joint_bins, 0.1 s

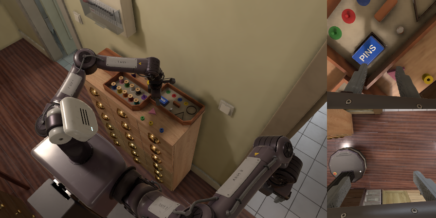R joints 7 140 -15 96 -78 49 91, 348 -530 278, 0 0 -100, 0 -100 0, 110. L joints 108 19 -115 78 -72 20 -86, 568 93 73, 3 -4 -100, -82 -57 0, 49. Torso joints 882. Base. Camera -11 -400 1087, 44 35 -83, 59 -80 -2

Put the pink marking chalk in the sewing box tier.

128 128 128 128 128 127 128 255 130 129 125 132 131 130 144 113 129 128 128 128
